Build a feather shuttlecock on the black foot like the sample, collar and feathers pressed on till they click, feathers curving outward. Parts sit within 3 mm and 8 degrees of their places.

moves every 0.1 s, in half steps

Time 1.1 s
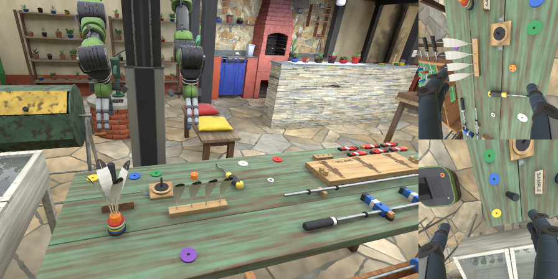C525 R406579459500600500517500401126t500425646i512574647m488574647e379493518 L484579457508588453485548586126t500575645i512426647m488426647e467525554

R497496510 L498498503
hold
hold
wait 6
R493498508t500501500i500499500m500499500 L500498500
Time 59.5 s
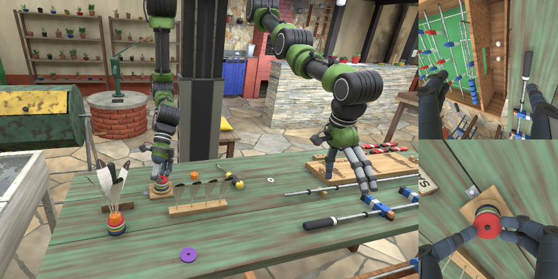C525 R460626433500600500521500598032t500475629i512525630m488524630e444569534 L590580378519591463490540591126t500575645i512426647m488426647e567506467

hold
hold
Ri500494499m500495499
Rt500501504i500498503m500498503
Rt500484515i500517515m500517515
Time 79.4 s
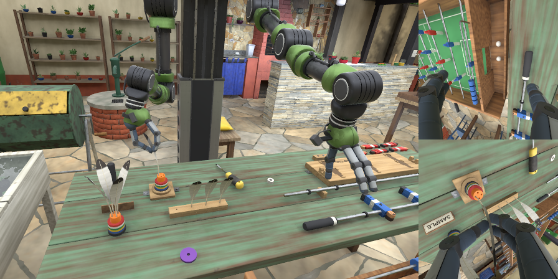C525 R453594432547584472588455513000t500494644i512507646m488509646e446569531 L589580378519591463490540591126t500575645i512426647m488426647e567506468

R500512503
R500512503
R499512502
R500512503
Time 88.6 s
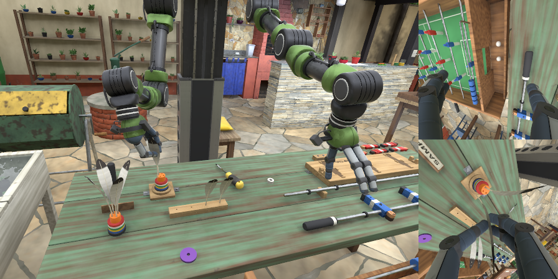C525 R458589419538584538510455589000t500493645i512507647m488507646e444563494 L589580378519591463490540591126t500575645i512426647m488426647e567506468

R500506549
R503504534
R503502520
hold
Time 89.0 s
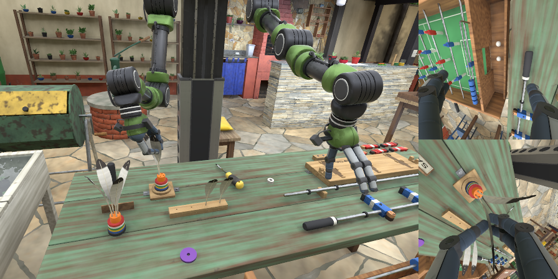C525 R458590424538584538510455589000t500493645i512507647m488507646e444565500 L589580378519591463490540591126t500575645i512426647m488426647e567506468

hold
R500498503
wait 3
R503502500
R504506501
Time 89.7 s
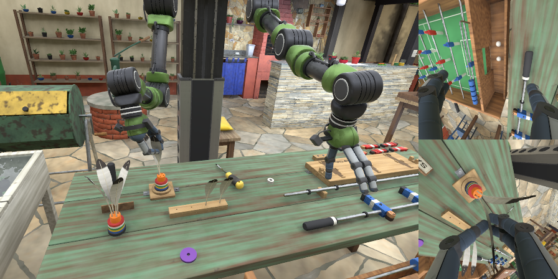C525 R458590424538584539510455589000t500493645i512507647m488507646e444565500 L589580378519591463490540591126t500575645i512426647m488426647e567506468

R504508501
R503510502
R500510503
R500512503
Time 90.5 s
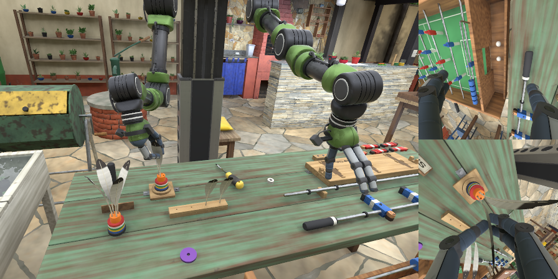C525 R459595424538584539510455589000t500493645i512507647m488507646e444565501 L589580378519591463490540591126t500575645i512426647m488426647e567506468

R500512503
R500510503
R500512503
R500498503
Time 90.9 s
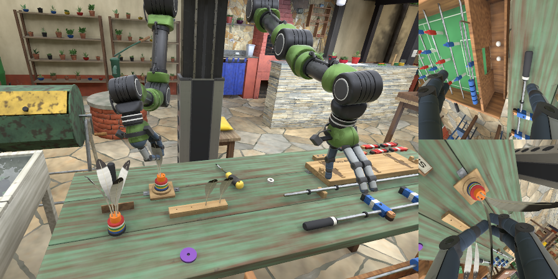C525 R459596424538584538510455589000t500493644i512507647m488507646e444565501 L590580378519591463490540591126t500575645i512426647m488426647e567506468

hold
hold
hold
hold
hold
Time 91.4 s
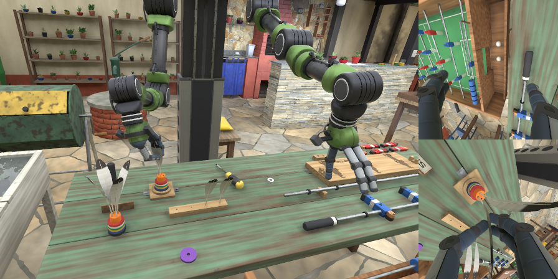C525 R459595424538584539510455589000t500493645i512507647m488507647e444565501 L589580378519591463490540591126t500575645i512426647m488426647e567506468

R497498505498508499500
R494498505500518500500
R488498506500536500500
R485498507500550500500t500511495m500489495
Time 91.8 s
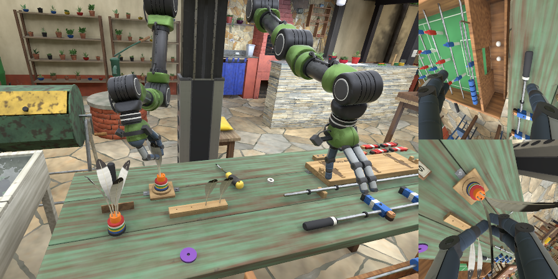C525 R458595425541584535518455587000t500493645i512507647m488507647e444566503 L589580378519591463490540591126t500575645i512426647m488426647e567506468

R483498510500562500500
R482498515500568500500
R481498516500570500500
R483498517500570500500
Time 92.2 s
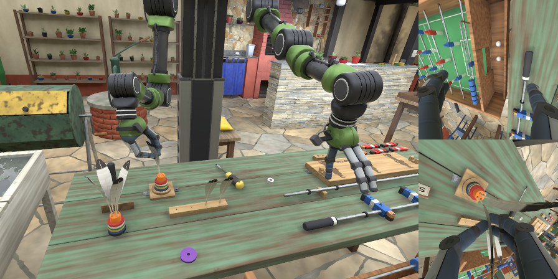C525 R455595426552584517550455574000t500493645i512507647m488507646e444568511 L589580378519591463490540591126t500575645i512426647m488426647e567506468

R485498518500570500500
R488498521500572500500
R489498522500572500500
R492498521500572500500
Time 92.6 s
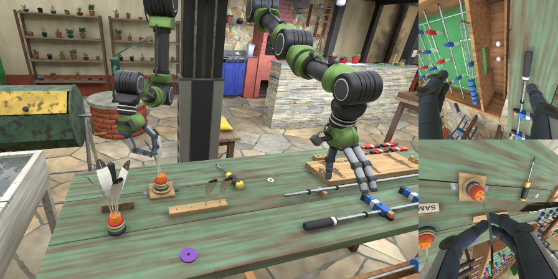C525 R453595428554584494576455547000t500493645i512507647m488507646e445569521 L589580378519591463490540591126t500575645i512426647m488426647e567506468

R494498523500570500500
R496498524500570500500
R498500523500568500500
R499500522500564500500
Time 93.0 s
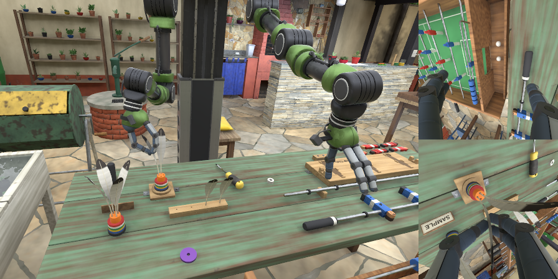C525 R452595431547584472588455512000t500493645i512507647m488507646e446569531 L589580378519591463490540591126t500575645i512426647m488426647e567506468

R500498517500550500500
R501498513500536500500
R499498509500520500500
R499500504
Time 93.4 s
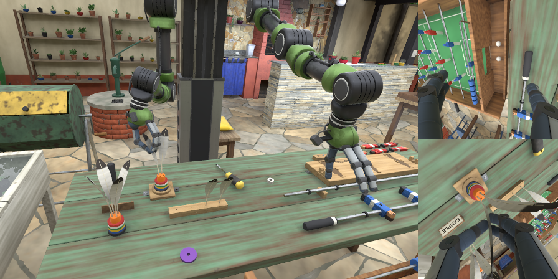C525 R452595433538584461589455490000t500493645i512507647m488507646e446569535 L589580378519591463490540591126t500575645i512426647m488426647e567506468

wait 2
R500498503500500500500
hold
Rt500506498i500494498m500495498
Rt500501500i500499500m500499500
Rt500499500i500501500m500502500
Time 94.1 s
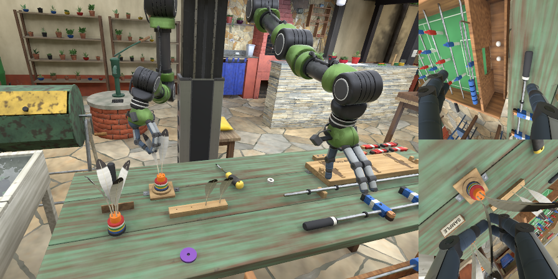C525 R452595433538584461588455489000t500492645i512507647m488508647e446569535 L589580378519591463490540591126t500575645i512426647m488426647e567506468

Rt500497500i500503500m500503500
Rt500496499i500504499m500504499
Rt500492500i500508500m500507500
Rt500490500i500510500m500510500
hold
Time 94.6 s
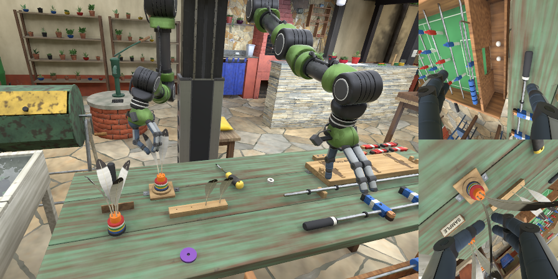C525 R452595433538584461588455489014t500484645i512515647m488515647e446569535 L589580378519591463490540591126t500575645i512426647m488426647e567506468

Rt500495500
hold
hold
R498494503
R492480504
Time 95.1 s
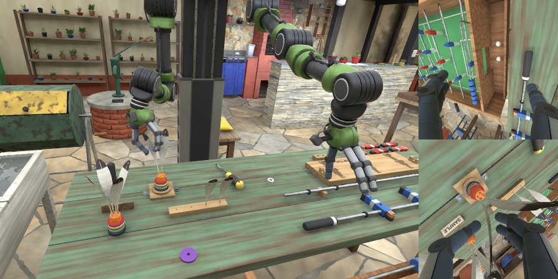C525 R452595433538584461588455489024t500479645i512520647m488520647e446569535 L589580378519591463490540591126t500575645i512426647m488426647e567506468

R482458505
R476438500500494500500
R471426492500484500500
R475430483500470500500
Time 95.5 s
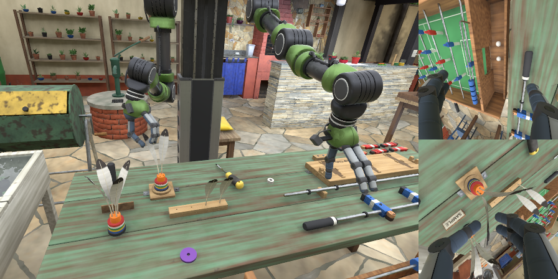C525 R448586433539584462589455492024t500479645i512520647m488520647e446569531 L589580378519591463490540591126t500575645i512426647m488426647e567506468

R483444468500454500500
R496462458500440500500
R507474451500432500500
R528486446502430501500
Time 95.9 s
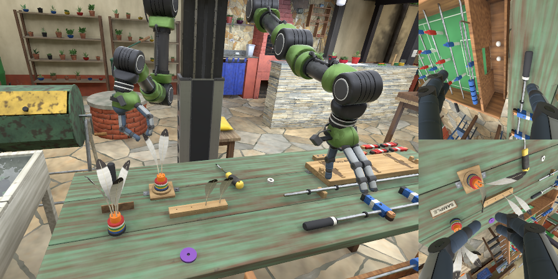C525 R447578427549584477587454520024t500479645i512520647m488520647e444569517 L589580378519591463490540591126t500575645i512426647m488426647e567506468

R555496443503430500500
R580504439504430501500
R602512435504430501500
R613516433504430501500
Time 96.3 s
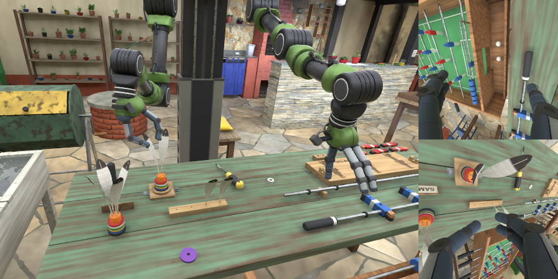C525 R458579417554584501571454552024t500479645i512520647m488520647e445565501 L589580378519591463490540591126t500575645i512426647m488426647e567506468

R619518432506432499500
R620518433507432500500
R622518431507432500500
R623518433504432501500
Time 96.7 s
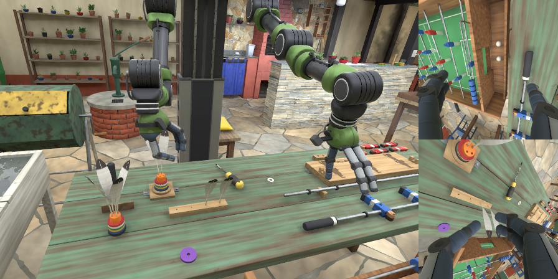C525 R476582407549584524548451573024t500479645i512520647m488520647e451558484 L589580378519591463490540591126t500575645i512426647m488426647e567506468

R623520433504432501500
R616524440504436501500
R603530450504442501500
R580544473503454500500
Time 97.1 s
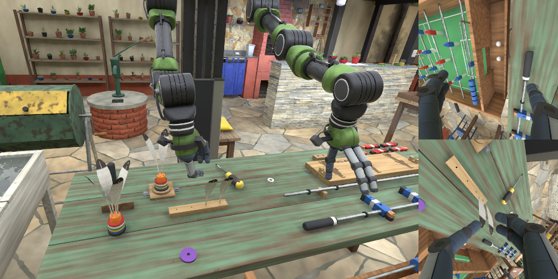C525 R496586395535583545517448584024t500479645i512520647m488520647e461545467 L590580378519591463490540591126t500575645i512426647m488426647e567506468

R550560501501470498500
R522572525498484499500
R504576537498494499500
R494570540
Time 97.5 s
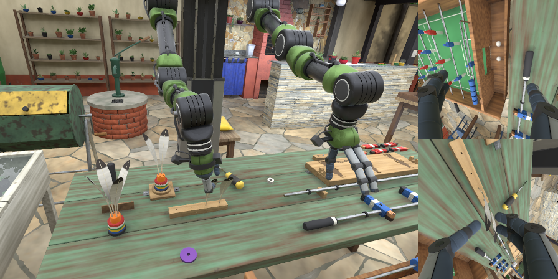C525 R505598396526582551501447585024t500479645i512520647m488520647e465543466 L590581378519591463490540591126t500575645i512426647m488426647e567507468

R492562536
R494550530
R497538522
R497522515
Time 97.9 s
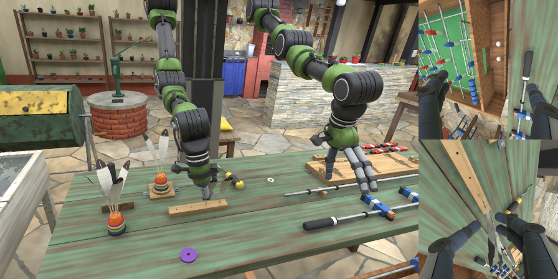C525 R504608401526582551501447585024t500479645i512520647m488520647e464547471 L590580378519591463490540591126t500575645i512426647m488426647e567506468

hold
hold
hold
Rt500504500i500495500m500496500
Ri500494500m500495500
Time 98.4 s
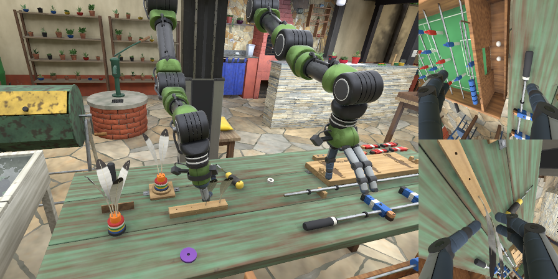C525 R503609402526582551501447585024t500479645i512520647m488520647e463548472 L590580378519591463490540591126t500575645i512426647m488426647e567506468

Rt500504500i500494500m500495500
Rt500505500i500494499m500495500
Ri500494500m500495500
Rt500504500i500494500m500495500
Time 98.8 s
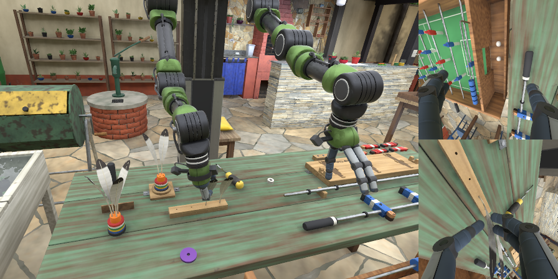C525 R503609402526582551501447585010t500485645i512512647m488513647e463548472 L590580378519591463490540591126t500575645i512426647m488426647e567506468

Rt500505500i500495500m500495500
Ri500494500m500495500
Rt500505500m500495500
Rt500505500m500499500
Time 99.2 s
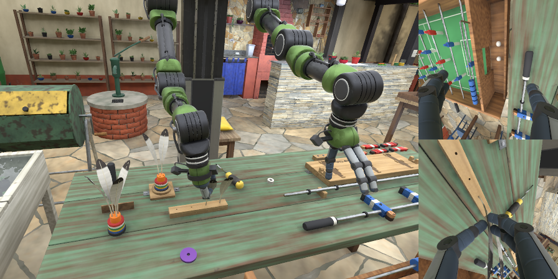C525 R503609402526582551501447585000t500490646i512506648m488509647e463548472 L590580378519591463490540591126t500575645i512426647m488426647e567506468

Rt500502500i500497499m500497499
Rt500506497i500493497m500494497
Rt500510494i500489494m500489495
Rt500511494i500488494m500489495
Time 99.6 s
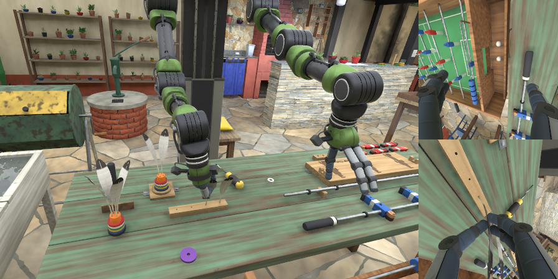C525 R503609402526582551501447585000t500492645i512505647m488508647e463548472 L590580378519591463490540591126t500575645i512426647m488426647e567506468

Rt500512494m500489495
R502492501
R499484502m500490496
R493472500
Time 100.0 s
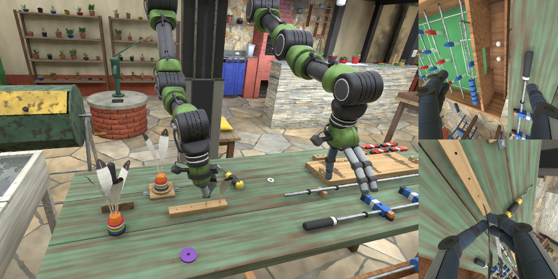C525 R504608402526582551501447585000t500492645i512505647m488507646e463548472 L590580378519591463490540591126t500575645i512426647m488426647e567506468

R480462501498502499500
R453452504497506498500
R423444505493510495500
R398442506492512494500
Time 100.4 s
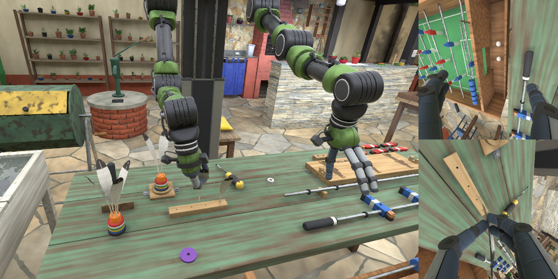C525 R495600402530583547503449586000t500492645i512505647m488507646e460551474 L590581378519591463490540591126t500575645i512426647m488426647e567506468

R382440508492512494500
R375442510493512493500
R375446517493512493500
R383458535495510494500
